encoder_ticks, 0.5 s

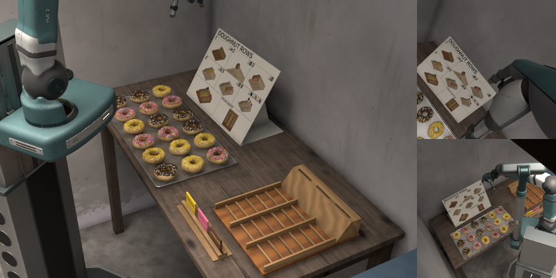R joints -70 1 108 34 1, 217 480 1287, -1 0 -100, 35 93 0, 72, tips 15 -12 123, 16 105 124, 6 44 74. Torso joints 753. Base. Camera 975 -910 1903, -36 74 -57, 89 45 1
1251,2059,3276,2437,2059,72,15,-12,123,16,105,124,6,44,74,753,0,0,2048

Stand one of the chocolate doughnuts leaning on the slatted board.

1253,2059,3276,2436,2058,72,15,-12,123,16,106,124,6,44,74,753,-8,-1,2145
